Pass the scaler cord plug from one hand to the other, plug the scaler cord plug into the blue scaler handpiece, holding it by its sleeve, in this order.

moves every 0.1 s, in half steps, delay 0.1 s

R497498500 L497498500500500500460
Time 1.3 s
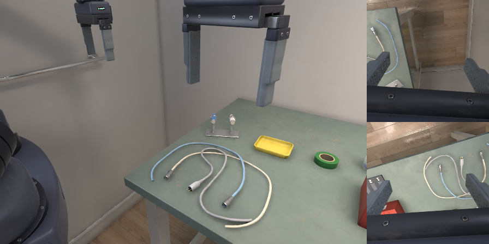C528 R513528321500600500434500575110e444465285 L444532404500600500433500575110e366462402

L506506492500500500460
L519520481500500500460
L538536466
L553548455501500498460
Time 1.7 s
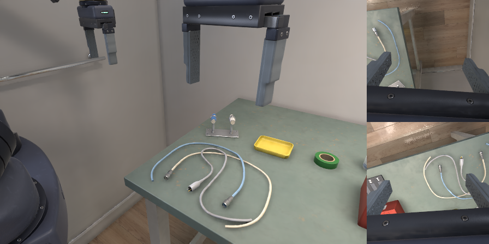C528 R513528321500600500434500575110e444465285 L447535402500600500433500575099e368463402

L564556447501498498460
R497498498 L565560446498498499460
L563560445498500499467
L565560446
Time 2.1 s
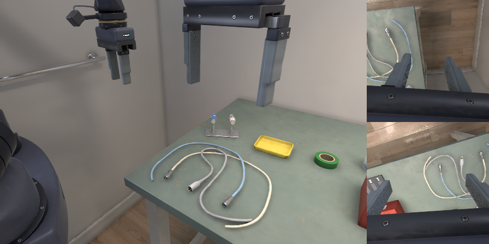C528 R514528321500600500434500575110e444465285 L462548390500600500433500574034e388466397

L565562446
L561564448501498498500
L560564450
L560566450
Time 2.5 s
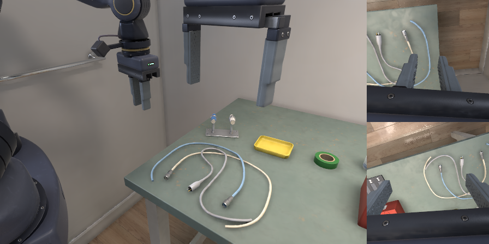C528 R514528321500600500434500575110e444464285 L474560380499600501432499574030e401472393

L557570453
L557574453
L553572455
L553576455
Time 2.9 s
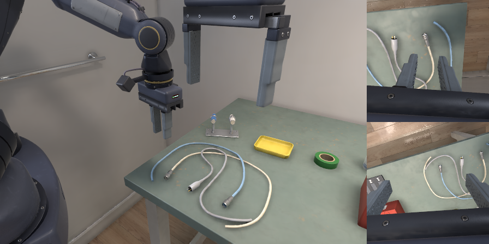C528 R514528321500600500434500575110e444464285 L487576369500600501432499574030e416482386

L551576458500498497500
L551578458
L546568462
L533550472
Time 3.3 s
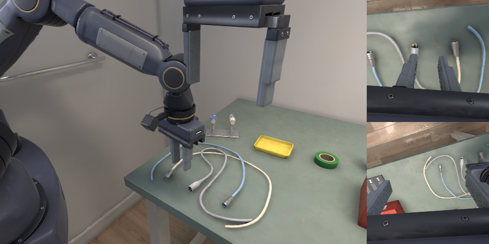C528 R514528321500600500434500575110e444464285 L500594359500600501432499573030e431501377

L519530484
hold
hold
L497498500
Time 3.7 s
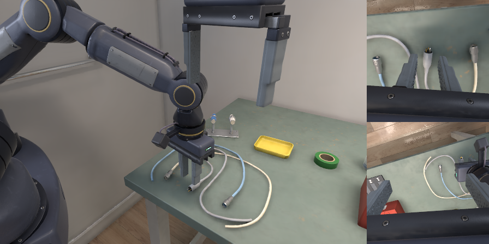C528 R513528321500600500434500575110e444464285 L502598357500600501432500573030e433506375

hold
L498508499
L497520500
L497532500
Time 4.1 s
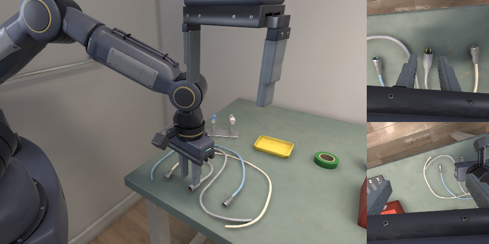C528 R513528321500600500434500575110e444464285 L502600357500600501432500573030e434507375

L497540500
L497536500
L497526500
L497512500
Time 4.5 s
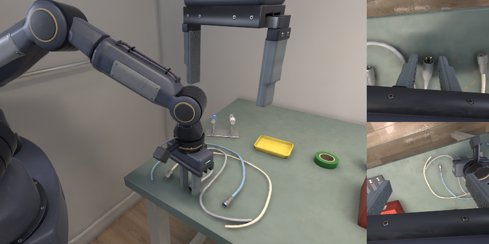C528 R514528321500600500434500575110e444464285 L502608357500600501432500573030e436511374

hold
hold
L497498500500500500470
hold
hold
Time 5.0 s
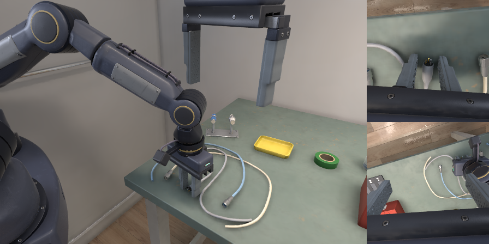C528 R514528321500600500434500575110e444464285 L502608357500600501432500573030e436511374

hold
hold
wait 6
L496496499
hold
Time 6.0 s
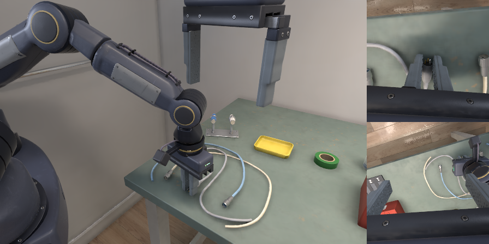C528 R514528321500600500434500575110e444464285 L502608357500600501432500573014e436511374

L497498500
hold
R497498500500500500460
R498502503503500500460 L496490502497496500500
R495506506506502499460 L496480505494490505500
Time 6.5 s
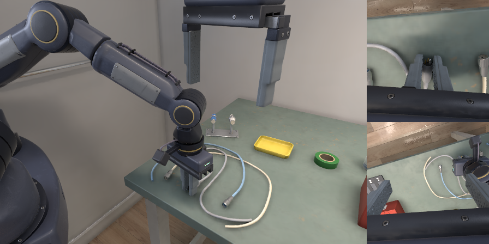C528 R514528321500600500434500575109e444464285 L502608357500600501431500573014e435510375

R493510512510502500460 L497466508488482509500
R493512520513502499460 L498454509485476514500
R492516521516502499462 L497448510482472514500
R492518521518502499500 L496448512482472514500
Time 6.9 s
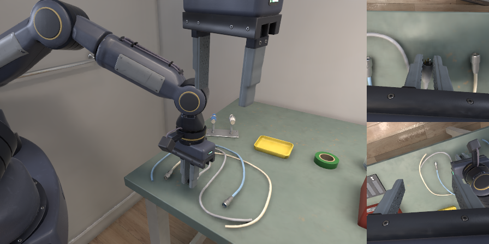C528 R513530323500600506435495576070e443464284 L502602358495600493423501564014e436510378

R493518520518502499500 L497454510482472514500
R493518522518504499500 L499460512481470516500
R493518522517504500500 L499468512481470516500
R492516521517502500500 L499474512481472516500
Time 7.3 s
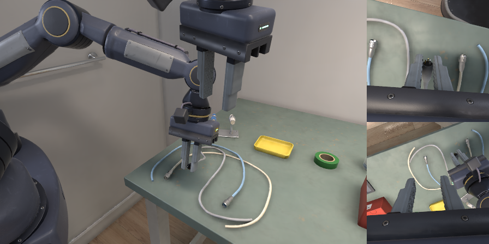C528 R512535328501598519436485576036e441464284 L502592361487597478411499546014e436510385

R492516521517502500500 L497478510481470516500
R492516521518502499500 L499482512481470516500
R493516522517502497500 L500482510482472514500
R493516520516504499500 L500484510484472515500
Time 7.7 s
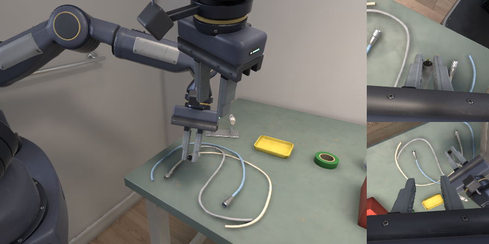C528 R511539333501594533438475574036e440464284 L502587364483590459403493524014e437515393

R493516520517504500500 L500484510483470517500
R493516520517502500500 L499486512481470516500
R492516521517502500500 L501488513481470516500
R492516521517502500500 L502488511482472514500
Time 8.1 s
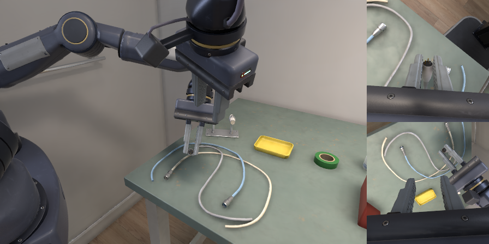C528 R510543337502590544439466572036e440464284 L503585366483582445402483505014e436517399

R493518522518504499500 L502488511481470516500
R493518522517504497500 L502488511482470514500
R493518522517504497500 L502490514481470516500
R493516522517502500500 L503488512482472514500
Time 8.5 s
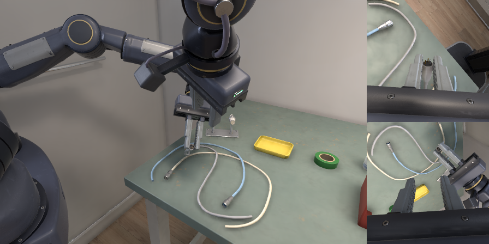C528 R509547342504583555441457568036e441464284 L504582368488572431405471487014e435519406

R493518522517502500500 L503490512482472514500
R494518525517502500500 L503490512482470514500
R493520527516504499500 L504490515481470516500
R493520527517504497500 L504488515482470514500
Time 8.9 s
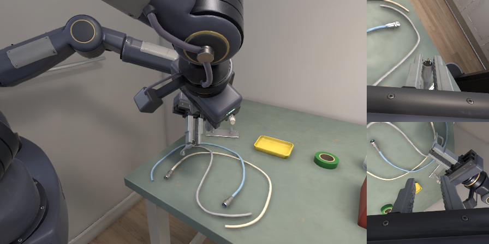C528 R509551347504576565442449563036e445465285 L505581371497561421413459472014e433519413

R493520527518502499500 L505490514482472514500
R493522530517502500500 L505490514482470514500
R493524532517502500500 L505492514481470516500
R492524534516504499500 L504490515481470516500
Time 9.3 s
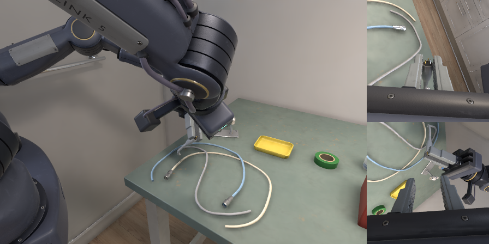C528 R508556353506567574443442558036e450466285 L507579374509550414426445461014e429518420

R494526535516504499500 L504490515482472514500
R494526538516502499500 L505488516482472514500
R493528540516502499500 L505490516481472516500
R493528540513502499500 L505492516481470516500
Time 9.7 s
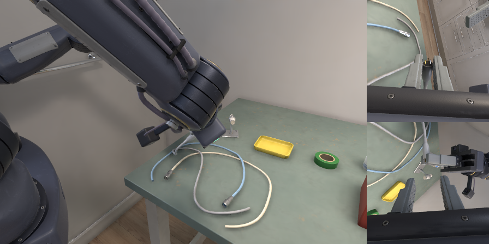C528 R507562361507558581444435552036e460469286 L508577377522540411442432455014e425517425

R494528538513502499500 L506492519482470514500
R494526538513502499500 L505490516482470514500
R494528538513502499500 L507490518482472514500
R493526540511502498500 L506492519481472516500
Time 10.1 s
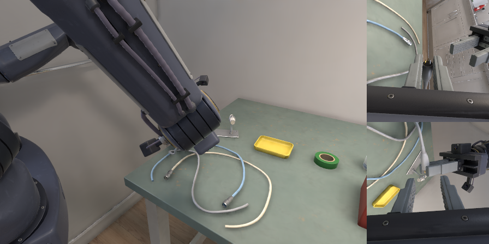C528 R506568368509551585445431547036e468474287 L510576381536532412458422454014e422516429

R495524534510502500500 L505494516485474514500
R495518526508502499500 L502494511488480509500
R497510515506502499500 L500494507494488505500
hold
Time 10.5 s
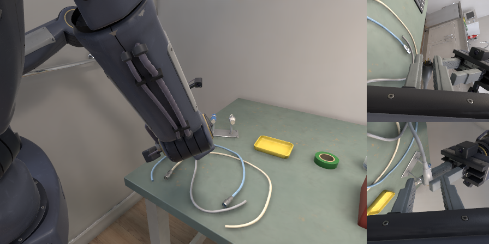C528 R506574376510544589445428542036e478481289 L512575384550526417475413458014e418514433

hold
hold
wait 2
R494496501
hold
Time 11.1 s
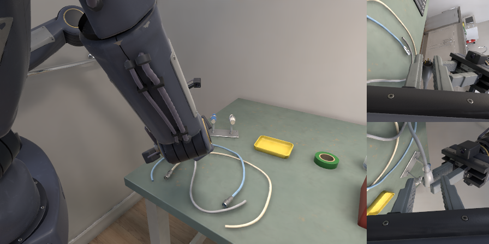C528 R505574376510544589445428542036e478481289 L512575384550526418476413458014e418514434

hold
hold
R502504511498492496500
R503510522496484492500
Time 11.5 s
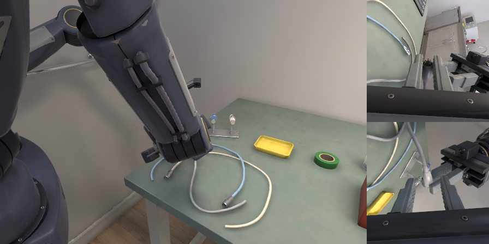C528 R505574377509544589444428541036e479481289 L512575384550526418476413458014e418514433

R505514531496486492500
R502514531498492496500
R500510527500496497500
R499506519
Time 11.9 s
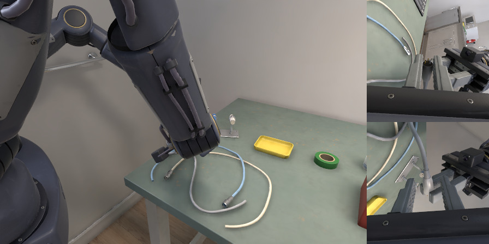C528 R506577383504545589438431538036e484485293 L512575384550526418476413458014e418514433

hold
R496500502
hold
R497500500500500500464
hold
